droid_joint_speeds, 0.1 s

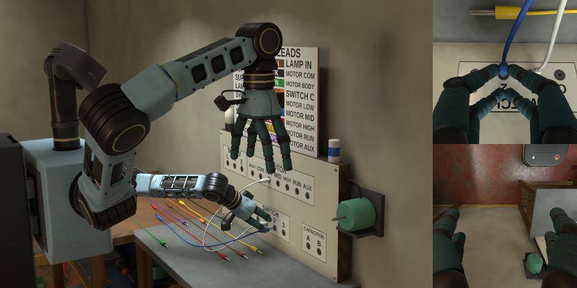R joints 18 136 4 93 -42 109 95, 320 -420 443, 0 0 -100, 0 100 0, 112, tips 19 -66 131, 19 66 131, -19 66 131, -19 -66 131. L joints 57 26 -67 88 19 -67 -29, 660 104 87, 76 0 -65, 0 100 0, 7, tips 18 10 132, 19 -14 131, -19 -6 130, -19 7 130. Torso joints 683. Base. Camera -236 -1310 691, 45 87 -20, 88 -47 -3

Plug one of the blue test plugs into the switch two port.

[-0.01, 0.00, 0.00, 0.00, 0.00, 0.00, 0.00, 0.00, 0.000, 0.000, 0.000, 0.000, 0.000, 0.000, 0.000, 0.000, 0.000, 0.000, 0.000, 0.000, -0.06, 0.01, -0.05, 0.04, -0.28, 0.08, 0.15, 1.00, 0.000, 0.024, 0.013, -0.005, -0.030, 0.015, 0.000, -0.026, 0.016, 0.000, 0.022, 0.016, 0.000, 0.000, 0.000, 0.00]
